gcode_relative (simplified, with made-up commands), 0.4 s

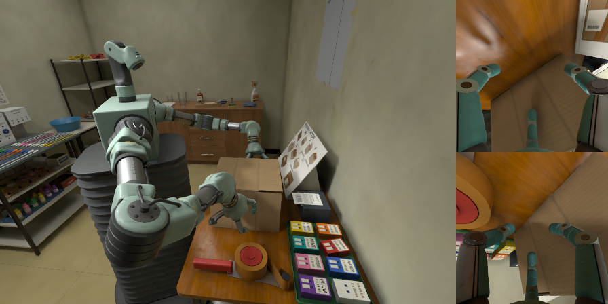R 381 -329 102, 42 26 -87, 23 90 38, 65, tips 0 -41 147, 35 20 147, -35 20 147. L 567 6 82, -13 -59 -80, 91 -40 14, 116, tips 0 66 147, 57 -33 147, -57 -33 146. Base. Camera 182 -881 662, 23 87 -44, 96 -27 -3

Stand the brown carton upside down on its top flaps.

T1 G91 G1 X-1.5 Y-5.6 Z-11.0 A0.9 B-2.5 C-0.3 S65.6
T2 G91 G1 X1.8 Y-12.2 Z-0.2 A0.9 B-7.0 C-8.0 S115.4
T2 M100 (thumb) 0.0 -1.1 -0.1
